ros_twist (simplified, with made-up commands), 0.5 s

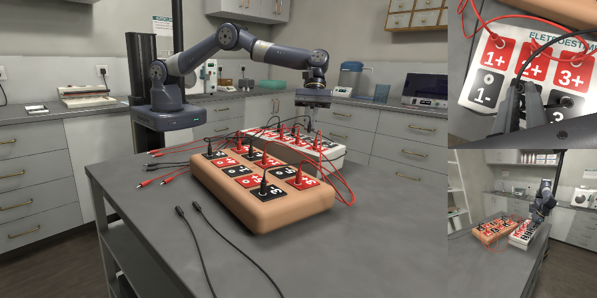R 744 124 971, 27 -46 -85, -87 -49 -1, 10. Base. Camera 1148 -602 1170, -70 63 -34, 66 75 2

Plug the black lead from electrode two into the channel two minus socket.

twist: {linear: {x: 0.002, y: 0.000, z: -0.030}, angular: {x: 0.00, y: 0.00, z: 0.00}}
gripper: {position: 0.000}
cmd_vel: {linear: {x: 0.000, y: 0.000}, angular: {z: 0.000}}
